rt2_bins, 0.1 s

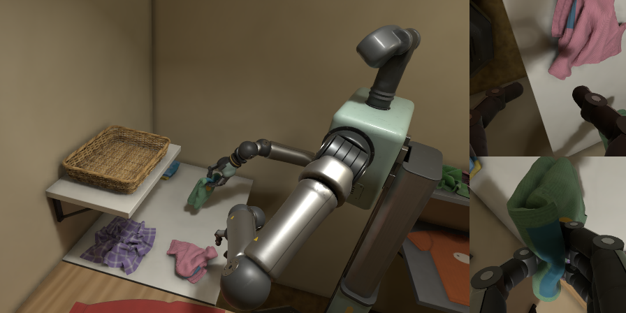R 585 -30 987, 54 25 -80, -84 24 -49, 4, tips 0 -9 144, 23 7 146, 0 13 148, -23 7 146. L 332 222 954, 35 -11 -93, 94 7 34, 51, tips 0 35 145, 23 -102 129, 0 -33 147, -23 -102 129. Base. Camera 6 926 1833, 38 -76 -53, -85 -51 13

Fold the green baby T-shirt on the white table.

0 130 126 129 136 133 117 255 128 128 128 128 128 128 128 128 128 128 128 128 128 128 128 128 128 128 152 128 128 128 128 128 128 128 128 128 128 128 128 128 128 128
